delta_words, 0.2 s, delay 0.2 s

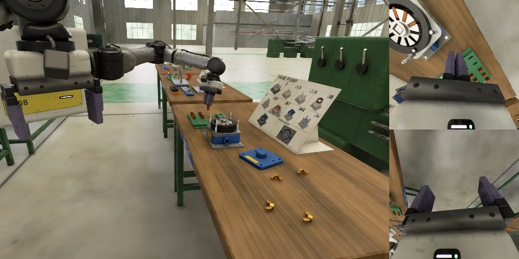R -203 125 349, 0 100 0, -72 0 -70, 94. L 68 286 1108, -22 94 -26, -78 -1 63, 4. Camera 1256, 1 36 93, 100 -2 0

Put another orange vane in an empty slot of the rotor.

R right 0 tipaway 0 L right 51 near 92 ccw 33 close 4
